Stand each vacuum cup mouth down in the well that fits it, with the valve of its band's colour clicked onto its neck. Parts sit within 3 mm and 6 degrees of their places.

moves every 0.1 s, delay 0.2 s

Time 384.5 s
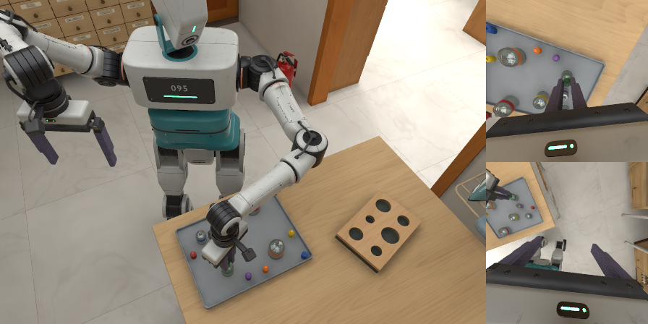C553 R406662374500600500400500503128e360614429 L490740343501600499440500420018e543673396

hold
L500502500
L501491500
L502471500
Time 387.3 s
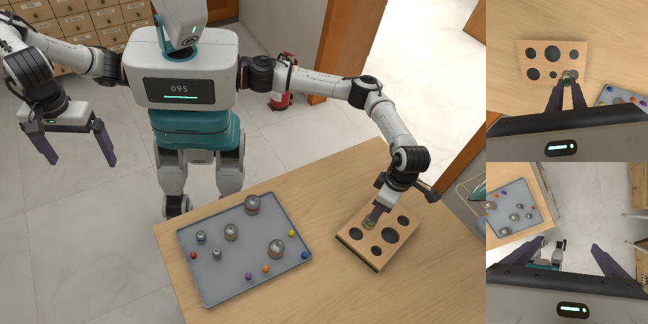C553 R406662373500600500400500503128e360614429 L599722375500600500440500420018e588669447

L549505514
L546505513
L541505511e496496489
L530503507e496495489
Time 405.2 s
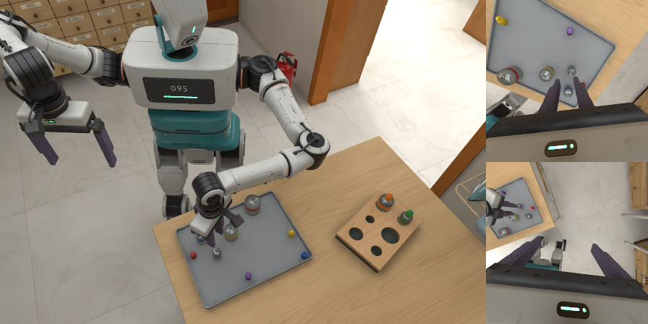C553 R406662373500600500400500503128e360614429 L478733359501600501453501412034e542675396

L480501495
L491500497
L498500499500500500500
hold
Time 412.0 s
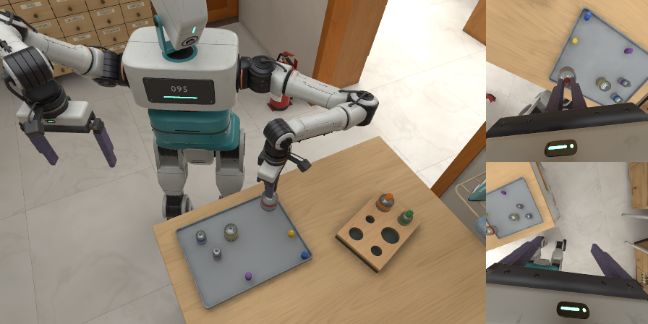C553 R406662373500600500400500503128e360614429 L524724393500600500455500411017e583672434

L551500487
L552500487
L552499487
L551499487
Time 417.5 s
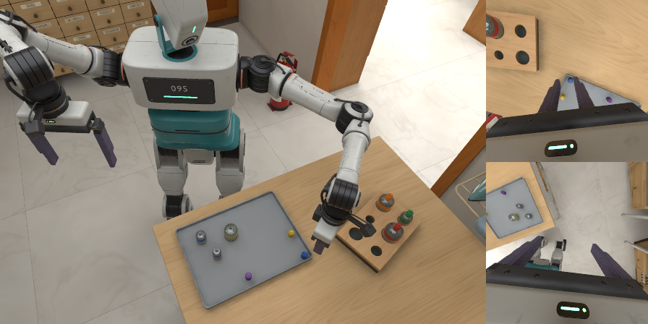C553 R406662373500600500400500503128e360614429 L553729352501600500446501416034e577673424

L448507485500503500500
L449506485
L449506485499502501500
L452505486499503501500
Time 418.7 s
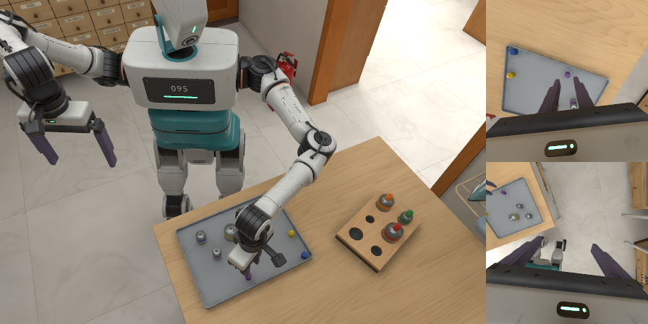C553 R406662373500600500400500503128e360614429 L506734338501600500441501419034e549676399

L499508500
L499517500
L499528500
L500534500
L500531500
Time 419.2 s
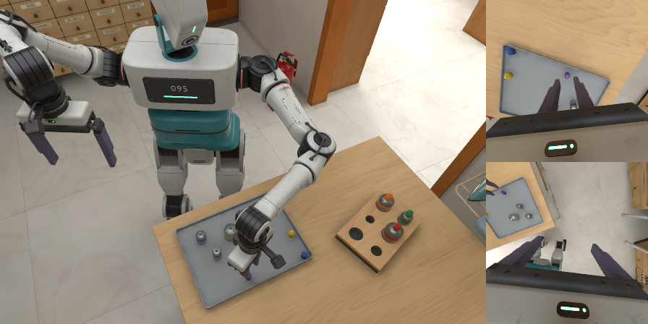C553 R406662373500600500400500503128e359614429 L505738339500600500441501419034e549678399

L500522500
L500514500
L500509500
L500504500
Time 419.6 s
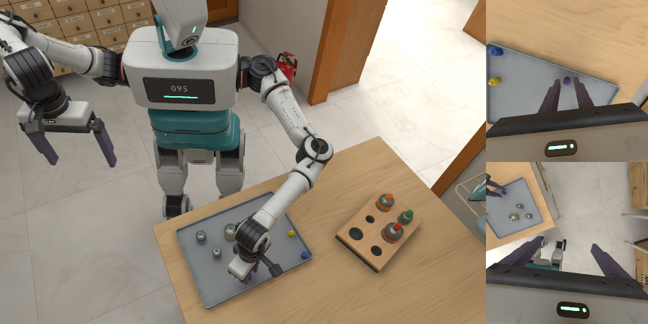C553 R406662373500600500400500503128e359614429 L505751338500600500441501419034e548684400

L500501500
hold
L500500500
L500500500500500500466
hold
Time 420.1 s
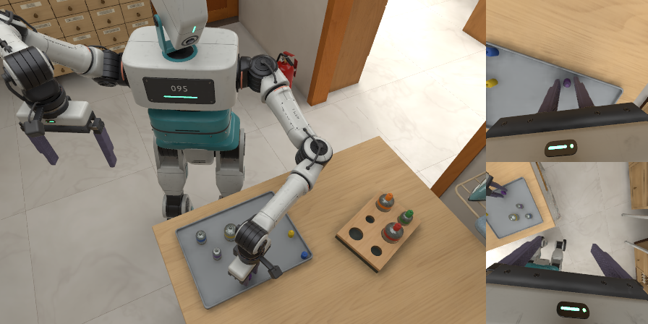C553 R406662373500600500400500503128e359614429 L505753338500600500441500419034e548685400

hold
hold
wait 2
L500498500
L500490500
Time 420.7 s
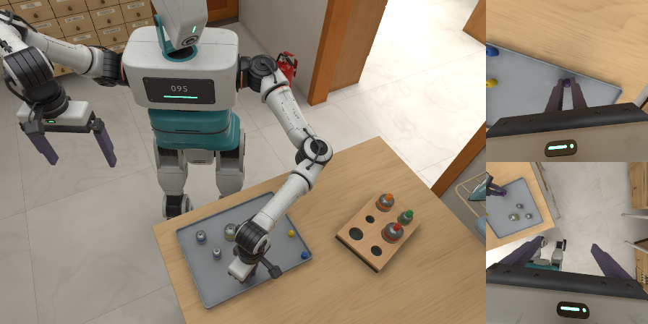C553 R406662373500600500400500503128e359614429 L505754339500600500441500419018e548685400

L499480501
L493468504
L486462510
L474468518
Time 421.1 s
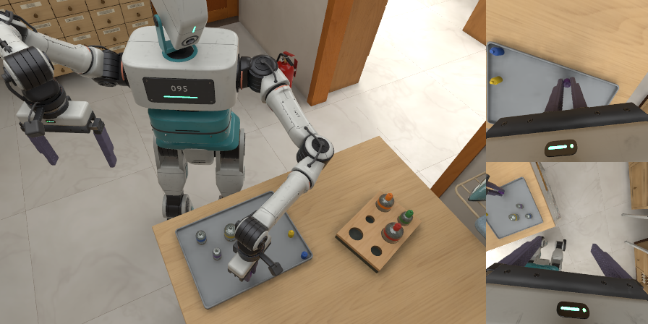C553 R406662373500600500400500503128e360614429 L505747339500600500441500419018e549683400

L464478524
L462487526
L464492524
L474495518
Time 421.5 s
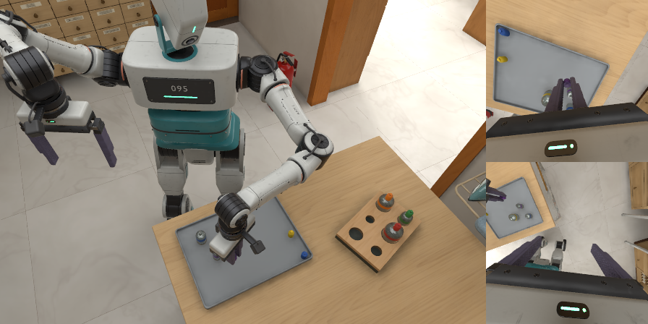C553 R406662373500600500400500503128e360614429 L492734347501600500441500419018e547678398

L483497511
L492499506
hold
L500500500
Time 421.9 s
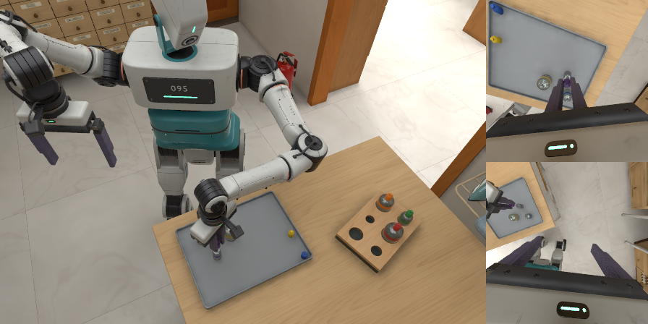C553 R406662373500600500400500503128e360614429 L482732354501600500441500419018e543678396

hold
L500501500
L500507500
L499513500
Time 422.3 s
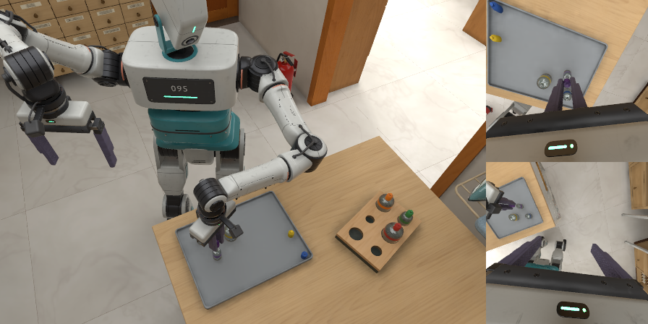C553 R406662373500600500400500503128e360614429 L482732354500600500441500419018e542678396

L499513499
L500511499
L500510500
L500509501
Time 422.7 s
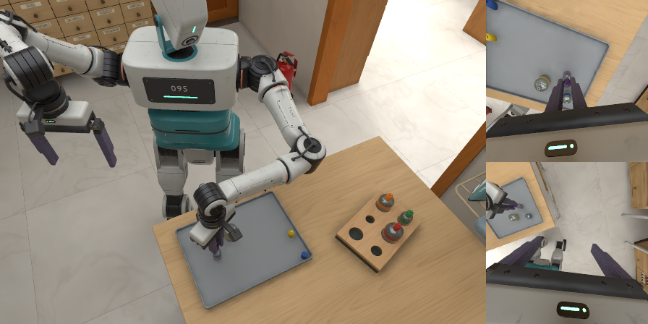C553 R406662373500600500400500503128e360614429 L481737354500600500441501419018e542680396

L500509500
L500509500
L500510500
L500511500
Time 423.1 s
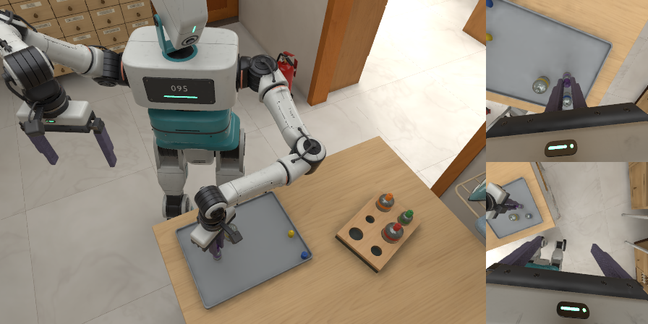C553 R406662373500600500400500503128e359614429 L481741354500600500441500419018e543681397

L500513500
L500515500
hold
hold
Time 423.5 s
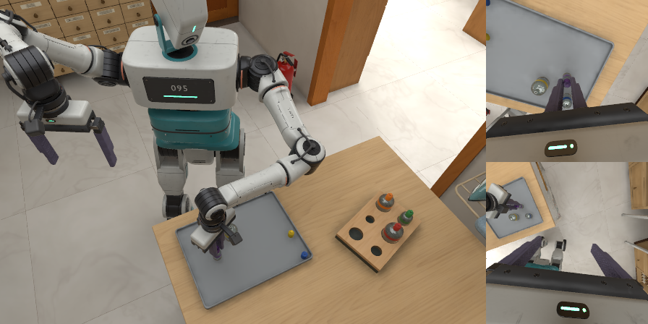C553 R406662374500600500400500503128e359614429 L481742354500600500441500419018e542682397

hold
L500502500
L501491500
L503472501
L508455503
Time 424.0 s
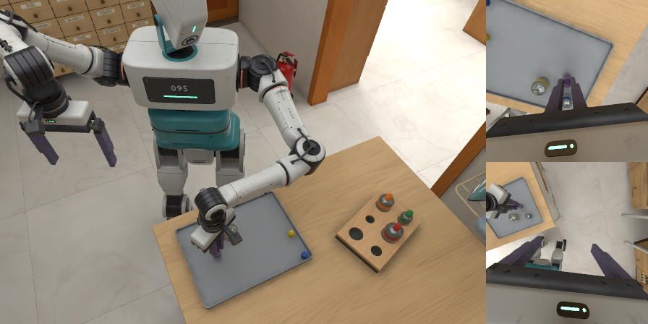C553 R406662373500600500400500503128e359614429 L481742354501600500441500419018e542682397

L518454505e515471504
L529461507e525471509
L539476509e531483516
L546490511
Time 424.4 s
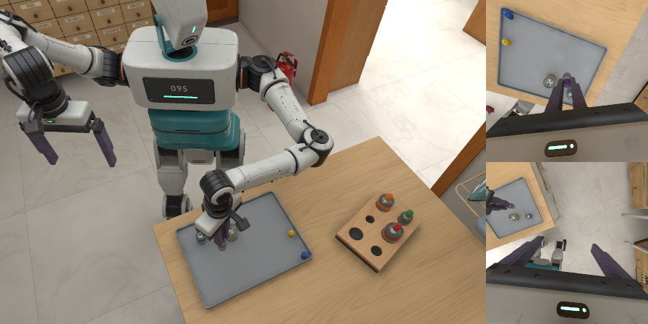C553 R406662373500600500400500503128e360614429 L487724356500600500441500419018e546674397

L550499512
L551503512
L550504512
L550504513
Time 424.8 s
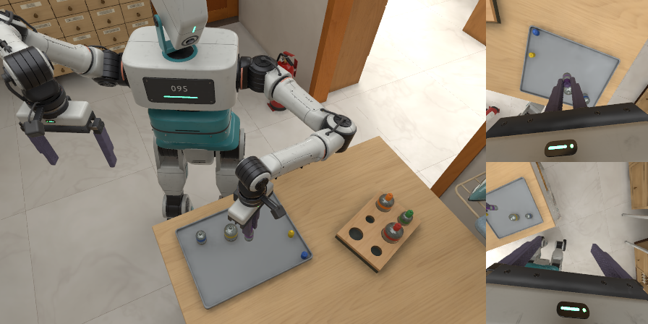C553 R406662373500600500400500503128e359614429 L508720361500600500441500419018e562670407

L550504513
L551505512
L551505512
L550504512
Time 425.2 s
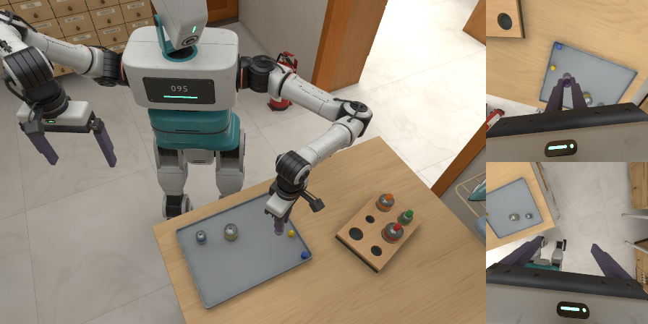C553 R406662373500600500400500503128e359614429 L530722367500600500441500419018e576671421

L550504512
L550505512
L550504512
L550504512
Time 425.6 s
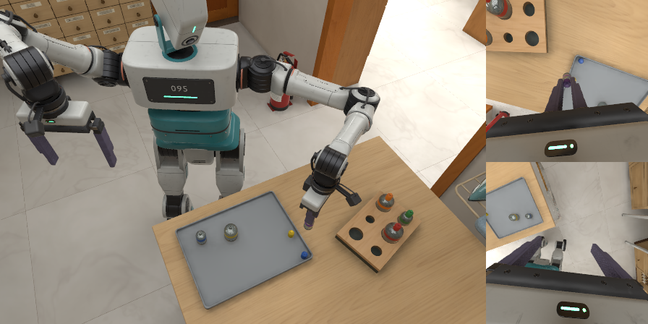C553 R406662373500600500400500503128e359614429 L553724373500600500441500419018e585671437

L551504512
L551504512
L550504512
L549505512
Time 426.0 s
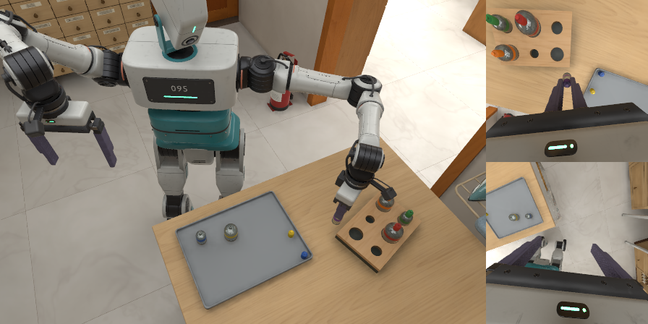C553 R406662373500600500400500503128e359614429 L576726378500600500441500419018e589671450

L546504511
L541503510
L530502507
L519502504
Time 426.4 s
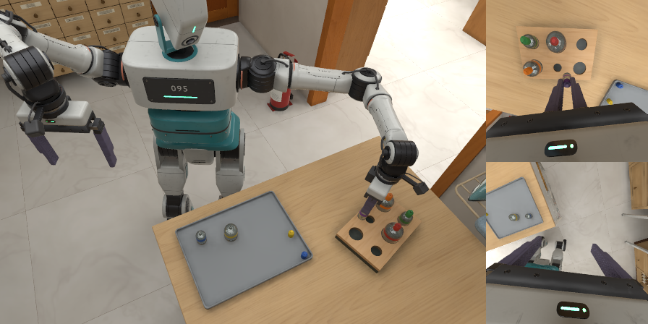C553 R406662373500600500400500503128e359614429 L597728384500600500441500419018e590670457

L509501502
hold
hold
L500500500
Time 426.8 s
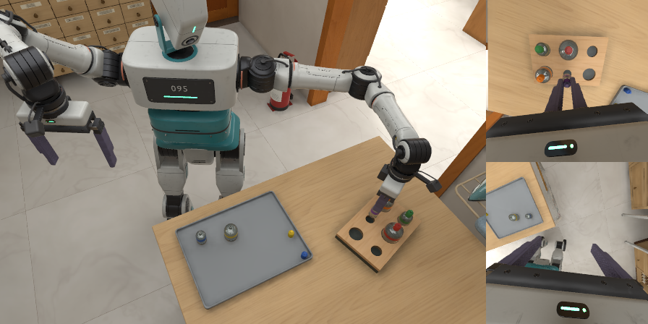C553 R406662373500600500400500503128e359614429 L604729385500600500441500419018e591670459

L500501500
L500507499
L499512499
L499513499
L500512500
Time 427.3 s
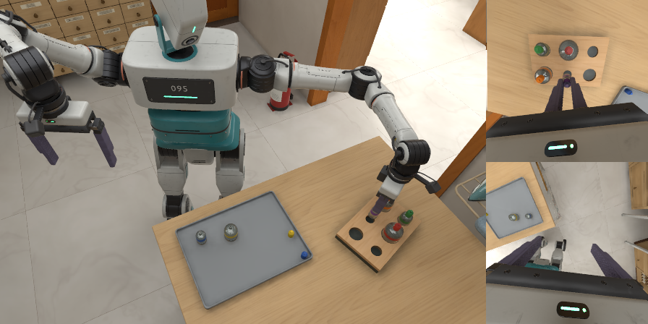C553 R406662373500600500400500503128e360614429 L604731385500600500441500419018e591670459

L500511500
L500511500
L500510500
L500508500
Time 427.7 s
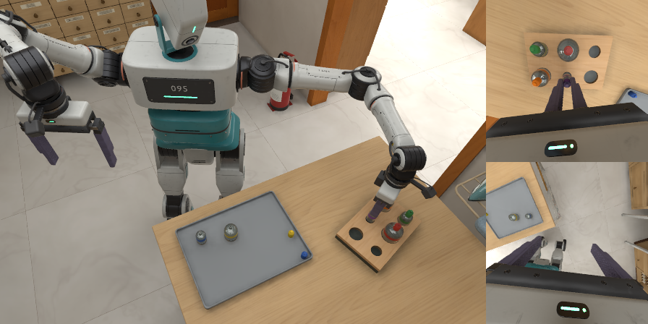C553 R406662373500600500400500503128e360614429 L604736385500600500441500419018e591670459

hold
L500501500
hold
hold
L500501500500500500516
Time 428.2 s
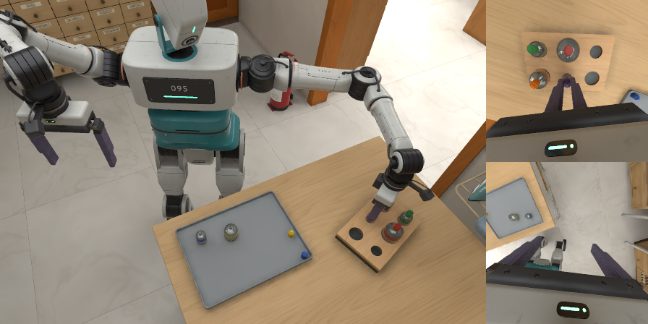C553 R406662373500600500400500503128e360614429 L604739385500600500441500419018e591670459

hold
hold
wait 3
L500495500
L500486500
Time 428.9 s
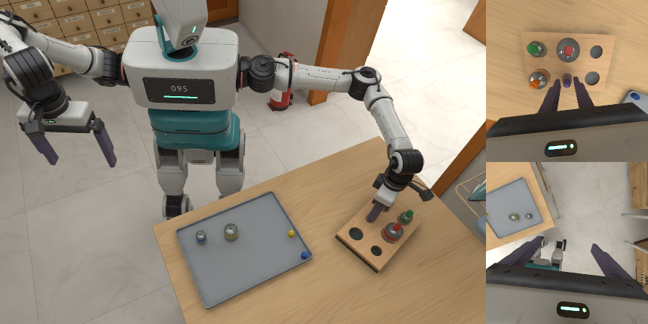C553 R406662373500600500400500503128e359614429 L604739385500600500441500419034e591671459

L495476500
L486469498
L473472495
L459482493
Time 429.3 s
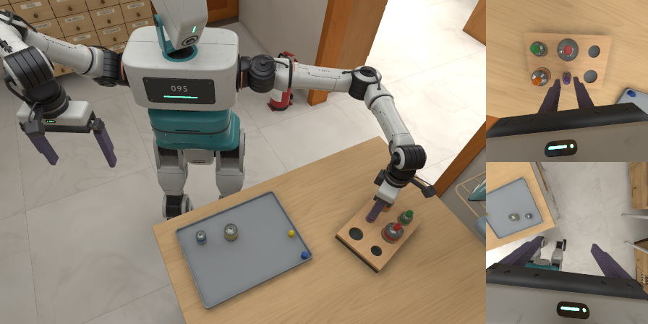C553 R406662373500600500400500503128e360614429 L603733385500600500441500419034e591670459

L451494492
L449505492
L449510491
L449511491e497502482
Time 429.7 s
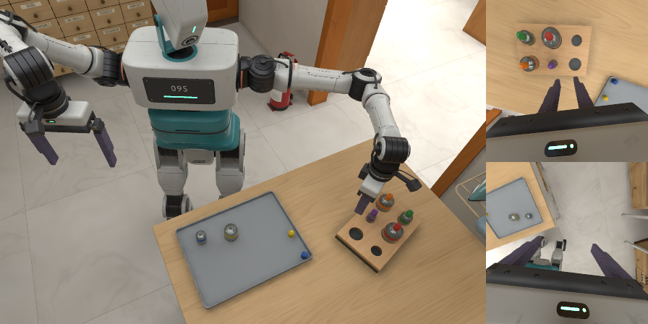C553 R406662373500600500400500503128e360614429 L586725382501600500441500419034e590670456

L448511492e496502480
L448511492e494503477
L451511492
L455510492
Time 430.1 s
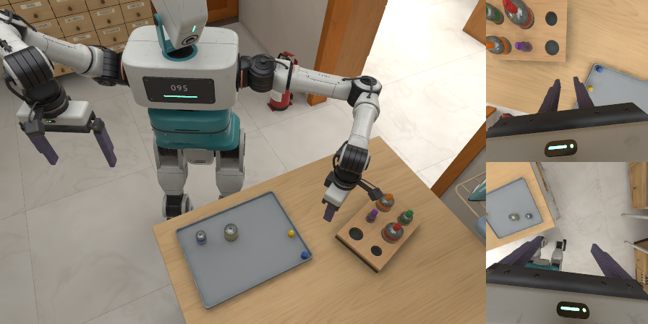C553 R406662373500600500400500503128e359613429 L563729378501600500441501419034e588671448

L463508494
L474505496
L486503498
L495501499
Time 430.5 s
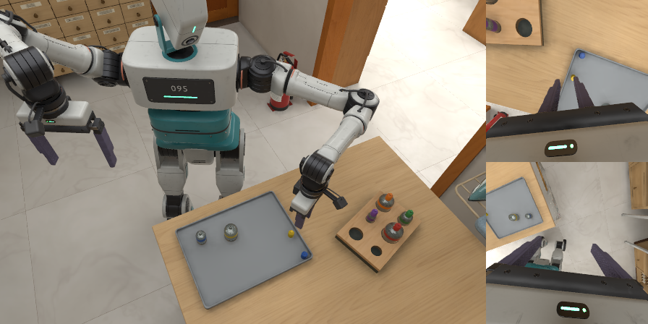C553 R406662373500600500400500503128e360614429 L544734375501600500441501419034e584674437

L499500500
hold
hold
L499508499
L498517498
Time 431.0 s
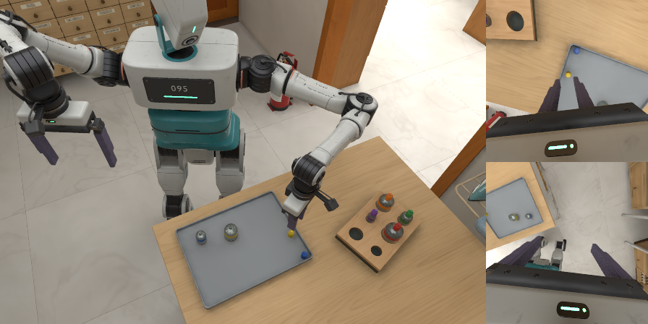C553 R406662373500600500400500503128e360614429 L540734374501600500441500419034e583674434

L498526498
L499531499
L500528500
L500520500
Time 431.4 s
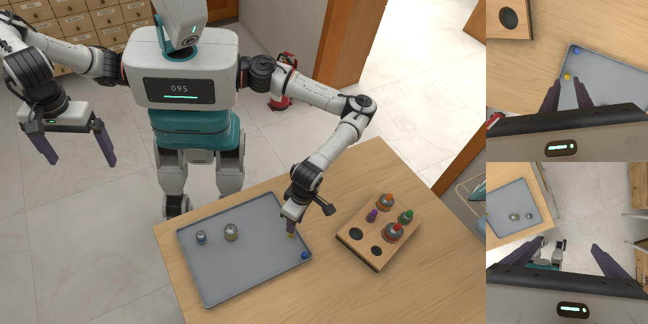C553 R406662373500600500400500503128e359614429 L539741373500600500441501419034e583676434

L500514500
L499509500
hold
hold
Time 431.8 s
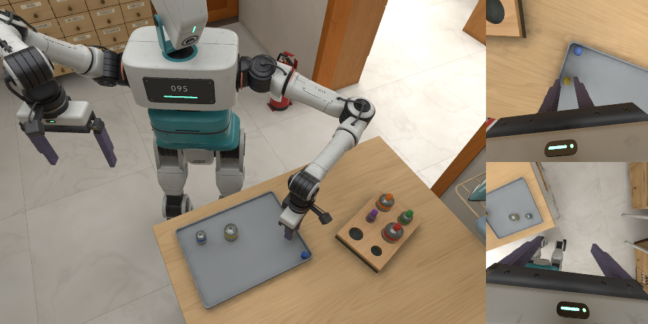C553 R406662373500600500400500503128e359614429 L539751373500600500441501419034e583679434

hold
L501500500500500500466
hold
L500500500
hold
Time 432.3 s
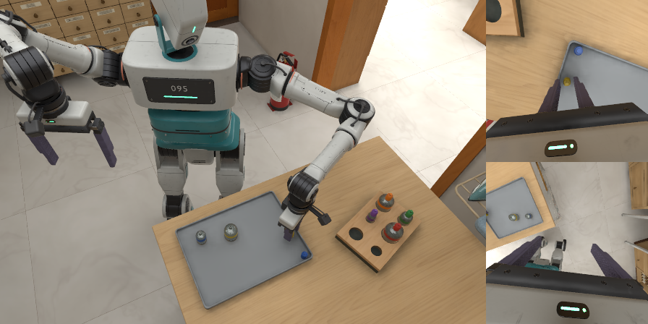C553 R406662373500600500400500503128e359614429 L539752373500600500441500419034e583679434

hold
hold
L500495500
L499487500
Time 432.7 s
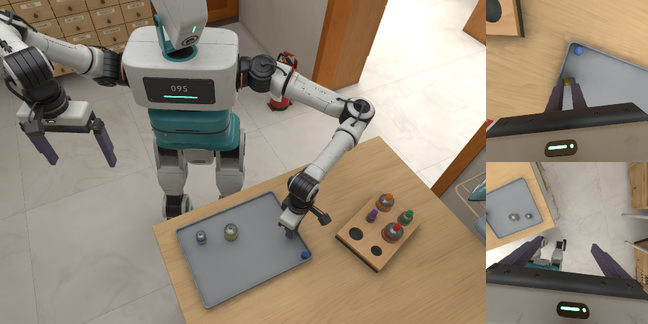C553 R406662373500600500400500503128e359614429 L539752373500600500441500419018e583679434

L495477500
L488466500
L477463499
L466468500e489492479
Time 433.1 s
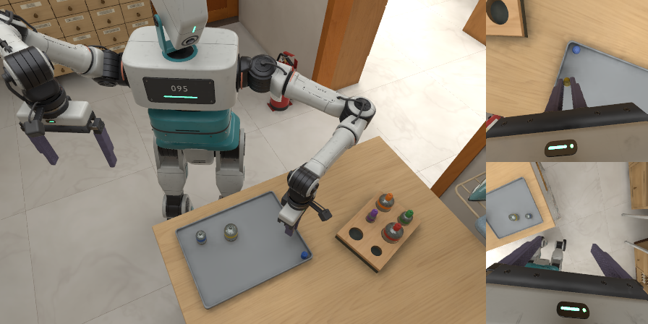C553 R406662373500600500400500503128e359614429 L538744373500600500441500419018e583678434

L458477500e483492472
L454486499e479498470
L451493499e477501470
L450497500
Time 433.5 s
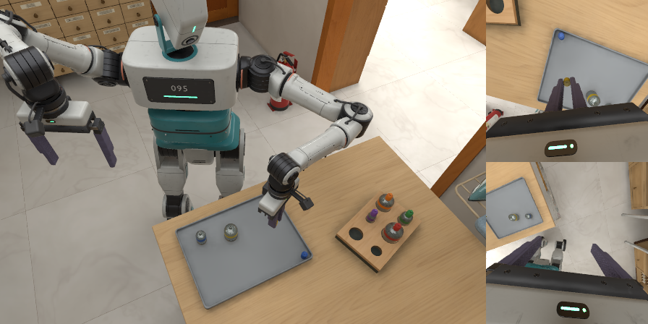C553 R406662373500600500400500503128e359613429 L522732373501600500441501419018e578675424

L453499500
L457499499
L466500499
L477500500
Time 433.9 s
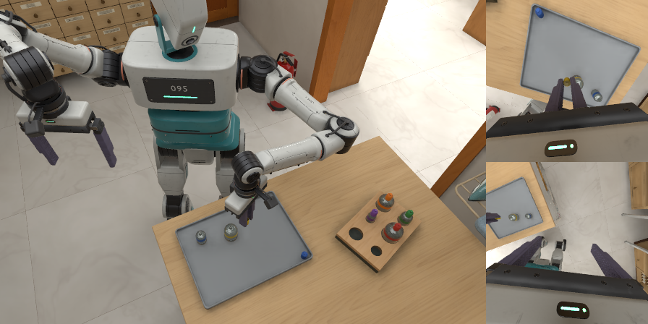C553 R406662373500600500400500503128e360614429 L500730372501600501441501419018e566675410

L487500500
hold
hold
hold
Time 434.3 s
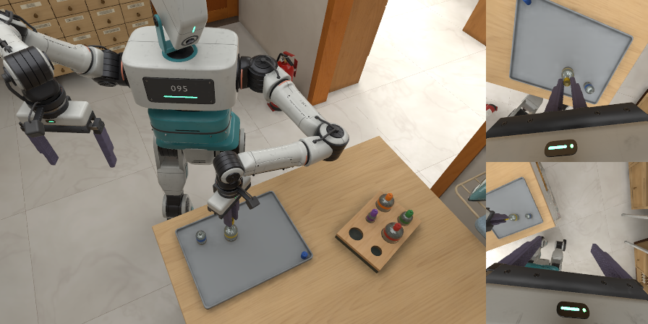C553 R406662373500600500400500503128e360613429 L491730372501600500441501419018e558675404

L500505500
L499510499
L500511499
L500510499
